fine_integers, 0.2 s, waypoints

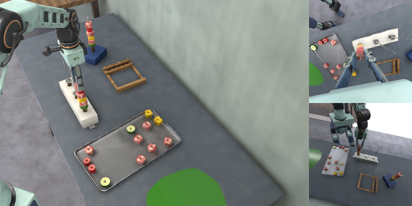R 551 6 209, -1 1 -100, 65 76 0, 28. Base. Camera -187 -550 1042, 65 22 -73, 33 -95 1
55059,645,20934,-10870,-29389,-48,2829,0,0,0

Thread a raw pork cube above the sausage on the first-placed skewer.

55052,636,20872,-10753,-29476,74,2412,3,-13,5
